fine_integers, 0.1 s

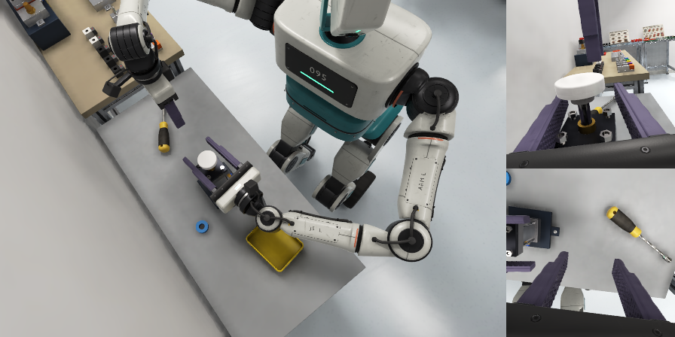R 426 -252 209, 0 0 -100, -21 -98 0, 66. L 451 -141 161, -7 -100 0, -100 7 0, 68. Base. Camera 592 265 961, -23 -31 -92, -66 75 -9
42561,-25172,20944,31236,-3297,1,6560,45150,-14079,16053,11600,-12387,11559,6822,0,0,0

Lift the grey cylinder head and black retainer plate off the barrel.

42569,-25175,20974,31238,-3302,5,6560,45086,-11930,16002,11586,-12386,11549,6770,-11,5,0
